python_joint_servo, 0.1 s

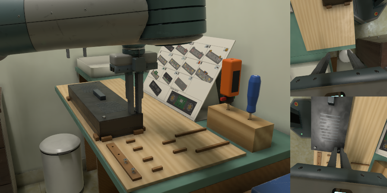R joints 99 50 -98 124 -86 85 -9, 501 -233 883, 0 0 -100, 99 -14 0, 13. L joints 96 62 -85 102 95 -99 -57, 574 411 952, 0 0 -100, -99 14 0, 70. Torso joints 611. Base. Camera 97 -878 1167, 54 78 -31, 82 -57 -1
right.servo_j([1.720, 0.871, -1.713, 2.158, -1.509, 1.492, -0.152])
right.gripper.move(0.013)
left.servo_j([1.674, 1.085, -1.476, 1.787, 1.658, -1.735, -1.001])
left.gripper.move(0.070)
torso.move(0.611)
base.move(0.000, 0.000, 0.000)

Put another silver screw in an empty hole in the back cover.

right.servo_j([1.761, 0.882, -1.686, 2.159, -1.456, 1.527, -0.161])
left.servo_j([1.674, 1.086, -1.476, 1.788, 1.658, -1.734, -1.001])
